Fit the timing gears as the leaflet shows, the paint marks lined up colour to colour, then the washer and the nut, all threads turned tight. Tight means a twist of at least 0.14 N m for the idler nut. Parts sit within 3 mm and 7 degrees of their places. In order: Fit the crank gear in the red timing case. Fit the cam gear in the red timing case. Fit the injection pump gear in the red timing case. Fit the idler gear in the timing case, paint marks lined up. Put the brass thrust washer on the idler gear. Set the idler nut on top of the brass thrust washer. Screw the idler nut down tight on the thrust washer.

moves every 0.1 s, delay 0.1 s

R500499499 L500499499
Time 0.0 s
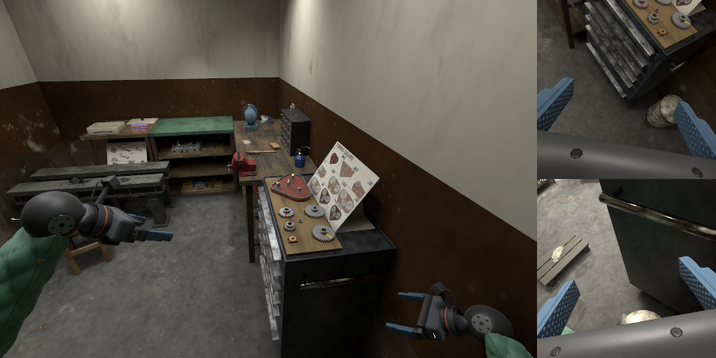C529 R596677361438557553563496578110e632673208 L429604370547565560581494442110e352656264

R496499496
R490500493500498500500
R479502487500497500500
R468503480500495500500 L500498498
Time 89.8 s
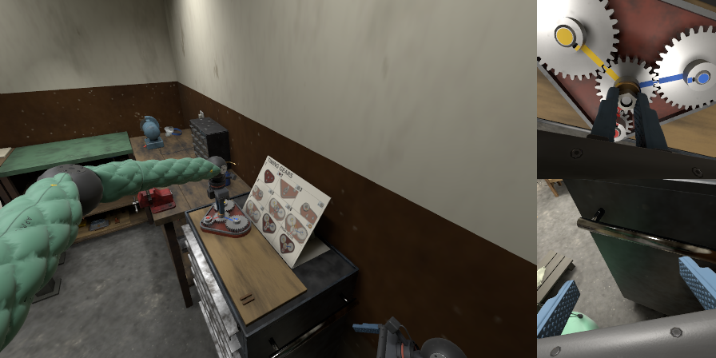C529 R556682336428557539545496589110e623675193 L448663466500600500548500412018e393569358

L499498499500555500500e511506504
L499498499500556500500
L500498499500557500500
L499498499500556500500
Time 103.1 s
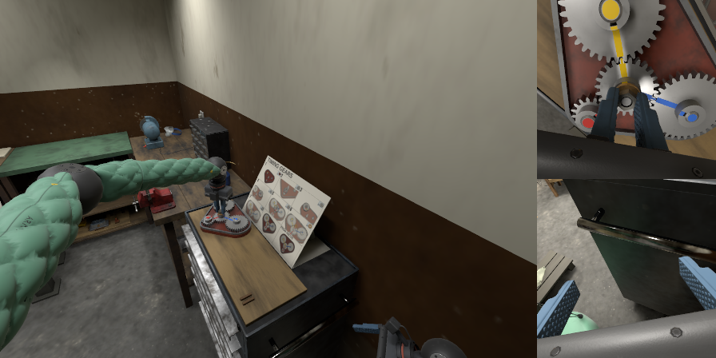C529 R556682336428557539545496589110e623675192 L448664466500600500589500455018e393568358

L499498498500553500500
L499498499500553500500
L500498499500553500500
L499498499500553500500e512506504
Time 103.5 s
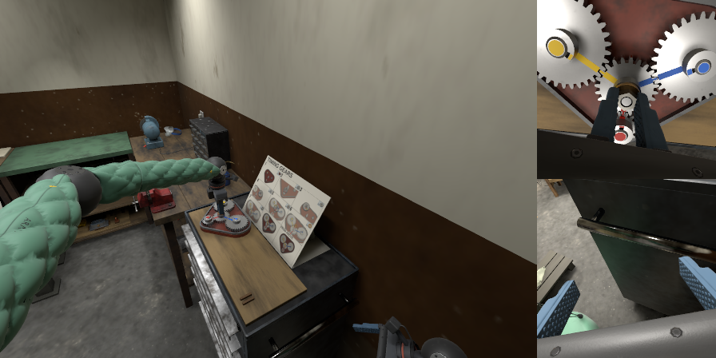C529 R556681336428557539545496589110e623675193 L448664466500600500534500406018e392570357

L499498499500553500500
L499498499500553500500
L499498499500553500500
L499498499500554500500
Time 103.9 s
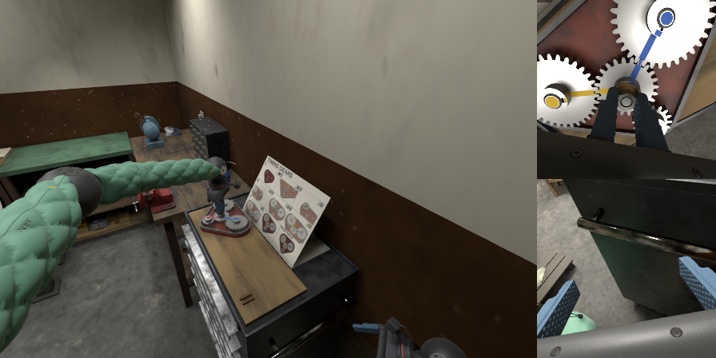C529 R556682336428557539545496589110e622675193 L448664466500600500461500408018e392570357

L499498499500553500500
L499498499500546500500
L499498499500538500500
L499498499500530500500
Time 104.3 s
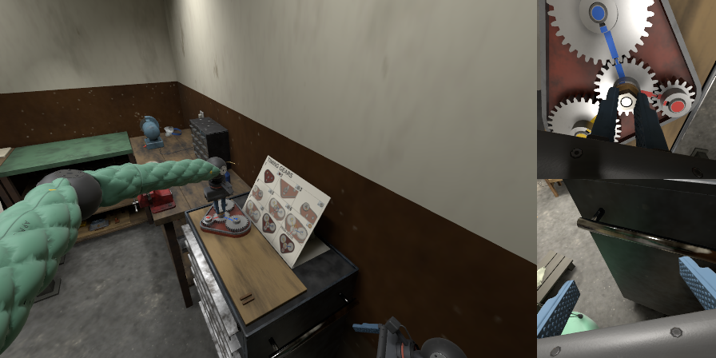C529 R556682336428557539545496589110e623675193 L448664466500600500411500455018e392572357

L499498499500522500500
L499498499500517500500
L499498499500514500500
L500498499500512500500
